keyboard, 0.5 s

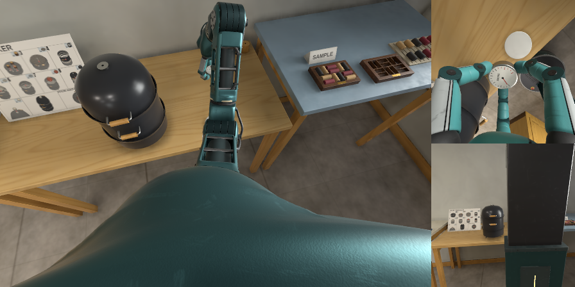R -10 489 524, -5 99 10, 38 11 -92, 40, tips 0 -28 151, 24 14 151, -25 15 151. Base. Camera 776, 0 89 45, 100 0 0

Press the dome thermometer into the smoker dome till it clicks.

> a99 r63 s18 q15 x15 index 0 0 1
